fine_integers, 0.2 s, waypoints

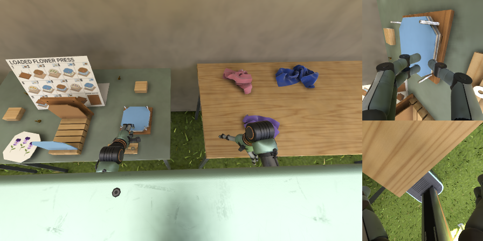R 300 -284 95, 0 -1 -100, -67 -74 1, 126, tips 0 -98 130, 12 96 133, -12 96 132. L 430 259 77, 74 -2 -67, -67 1 -74, 13, tips 0 18 146, 12 -11 145, -12 -11 145. Base. Camera 114 -2 803, 45 -1 -89, -3 -100 0
29994,-28435,9502,29280,-11204,26,12610,0,-9752,12972,1152,9596,13254,-1151,9612,13245,42978,25862,7718,-17080,17481,-7831,1254,0,1843,14599,1151,-1119,14545,-1152,-1123,14538,0,0,0

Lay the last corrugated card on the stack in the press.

29969,-28469,9496,29255,-11188,109,12610,0,-9750,12977,1151,9711,13174,-1151,9721,13170,41579,25907,13718,-17128,17530,-7687,1362,0,1651,14599,1151,-1391,14645,-1151,-1395,14637,0,20,-1
